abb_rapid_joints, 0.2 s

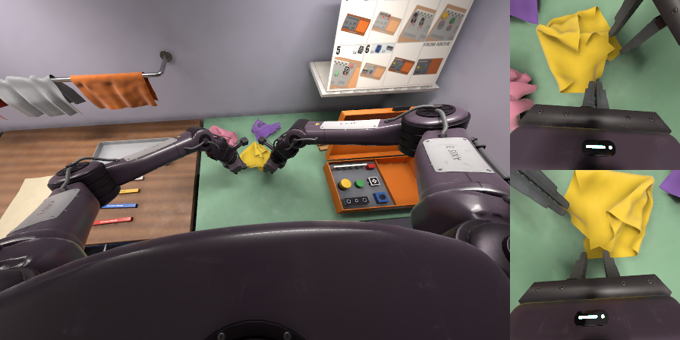R joints 73 36 -110 90 -41 -12 82, 492 -101 25, 17 26 -95, 83 -56 0, 29. L joints 55 28 -82 80 -50 -15 55, 503 4 32, 13 -41 -90, -95 -31 0, 2. Torso joints 797. Base. Head -6 62. Camera 121 -7 709, 47 -5 -88, -10 -99 0
T_ROB_R: MoveAbsJ [73.3,36.1,-110.0,89.8,-41.5,-11.8,82.4], vmax, fine, tool0;
T_ROB_R: g_MoveTo 29.2;
T_ROB_L: MoveAbsJ [54.9,27.6,-82.5,79.7,-49.7,-15.0,54.7], vmax, fine, tool0;
T_ROB_L: g_MoveTo 1.8;
Set_torso [797.4];
Set_base [0.0,0.0,0.0];
Set_head [-5.8,61.8];

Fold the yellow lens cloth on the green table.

T_ROB_R: MoveAbsJ [74.4,29.9,-109.8,84.5,-50.3,-10.4,86.1], vmax, fine, tool0;
T_ROB_R: g_MoveTo 27.0;
T_ROB_L: MoveAbsJ [54.9,27.6,-82.5,79.8,-49.7,-15.0,54.7], vmax, fine, tool0;
T_ROB_L: g_MoveTo 0.6;
Set_base [0.2,-0.1,0.0];
